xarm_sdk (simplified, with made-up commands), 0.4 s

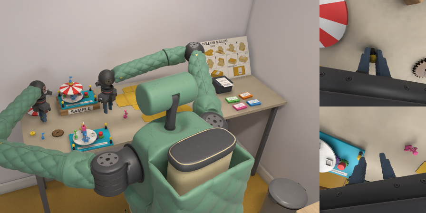R 673 -36 114, 0 0 -100, 42 -91 0, 31. L 890 274 21, -1 0 -100, -94 -35 1, 13. Camera -625 568 1155, 65 -49 -58, -56 -83 6
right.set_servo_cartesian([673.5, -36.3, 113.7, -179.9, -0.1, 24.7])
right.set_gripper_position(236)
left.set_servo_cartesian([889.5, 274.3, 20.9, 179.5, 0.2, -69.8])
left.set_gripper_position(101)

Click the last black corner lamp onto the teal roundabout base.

right.set_servo_cartesian([685.5, -133.0, 106.8, -180.0, 0.0, 24.7])
left.set_servo_cartesian([878.3, 269.4, 53.4, 179.5, 0.2, -72.3])
left.set_gripper_position(0)
